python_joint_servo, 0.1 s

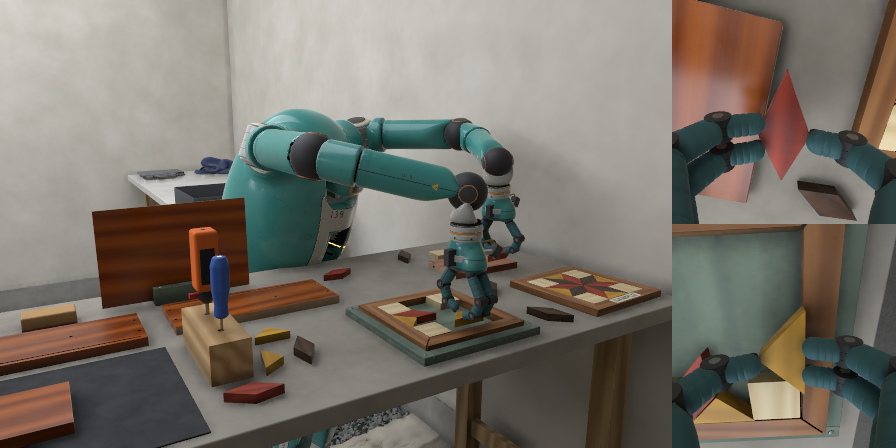R joints 94 60 -84 60 98 -77 50, 613 -348 44, 1 -2 -100, 87 -50 2, 29, tips 0 -25 130, 12 21 131, -12 21 131. L joints 104 36 -85 73 -89 84 37, 564 74 62, 4 11 -99, 93 -38 -1, 29, tips 0 25 130, 12 -21 131, -12 -21 132. Torso joints 448. Base. Camera 923 -1303 432, -51 83 -21, 85 52 -1
right.servo_j([1.640, 1.040, -1.471, 1.053, 1.710, -1.348, 0.878])
right.gripper.move(0.029)
right.move_thumb(0.000, -0.025, 0.130)
right.move_index(0.012, 0.021, 0.131)
right.move_middle(-0.012, 0.021, 0.131)
left.servo_j([1.820, 0.624, -1.491, 1.277, -1.561, 1.459, 0.653])
left.gripper.move(0.029)
left.move_thumb(0.000, 0.025, 0.130)
left.move_index(0.012, -0.021, 0.131)
left.move_middle(-0.012, -0.021, 0.132)
torso.move(0.448)
base.move(0.000, 0.000, 0.000)

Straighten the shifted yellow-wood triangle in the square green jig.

right.servo_j([1.627, 1.037, -1.469, 1.054, 1.707, -1.335, 0.877])
right.gripper.move(0.014)
right.move_thumb(0.000, -0.013, 0.124)
right.move_index(0.012, 0.011, 0.127)
right.move_middle(-0.012, 0.011, 0.127)
left.gripper.move(0.014)
left.move_thumb(0.000, 0.010, 0.121)
left.move_index(0.012, -0.010, 0.126)
left.move_middle(-0.012, -0.009, 0.126)
